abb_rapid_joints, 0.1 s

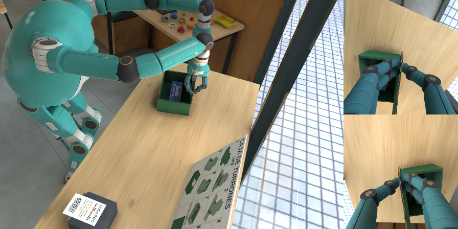R joints 116 44 -66 55 90 -102 -135, 645 -157 191, -1 0 -100, -99 15 1, 0, tips 0 -8 144, 12 5 146, -12 8 146. L joints 117 40 -66 49 88 -102 -142, 655 145 189, 0 0 -100, 100 5 0, 0, tips 0 7 144, 12 -6 146, -12 -8 146. Torso joints 397. Base. Camera 560 -1100 959, 0 71 -70, 99 9 10
T_ROB_R: MoveAbsJ [115.6,43.8,-66.0,54.6,90.1,-102.1,-134.8], vmax, fine, tool0;
T_ROB_R: g_MoveTo 0.0;
T_ROB_R: Set_thumb [0.0,-7.6,144.5];
T_ROB_R: Set_index [11.5,5.2,146.0];
T_ROB_R: Set_middle [-11.5,7.7,146.2];
T_ROB_L: MoveAbsJ [116.6,40.1,-66.0,49.0,88.5,-102.0,-142.1], vmax, fine, tool0;
T_ROB_L: g_MoveTo 0.0;
T_ROB_L: Set_thumb [0.0,7.2,144.4];
T_ROB_L: Set_index [11.5,-5.9,145.8];
T_ROB_L: Set_middle [-11.5,-7.8,145.8];
Set_torso [396.9];
Set_base [0.0,0.0,0.0];

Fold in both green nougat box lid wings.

T_ROB_R: MoveAbsJ [115.5,44.1,-65.8,55.3,90.1,-102.2,-131.4], vmax, fine, tool0;
T_ROB_R: Set_thumb [0.0,16.4,130.5];
T_ROB_R: Set_index [11.5,-14.0,135.6];
T_ROB_R: Set_middle [-11.5,-12.5,135.7];
T_ROB_L: MoveAbsJ [116.5,40.3,-65.8,49.7,88.5,-102.2,-139.2], vmax, fine, tool0;
T_ROB_L: g_MoveTo 0.1;
T_ROB_L: Set_thumb [0.0,-16.6,129.8];
T_ROB_L: Set_index [11.5,13.1,135.9];
T_ROB_L: Set_middle [-11.5,12.1,135.9];
Set_base [-0.1,0.1,0.0];
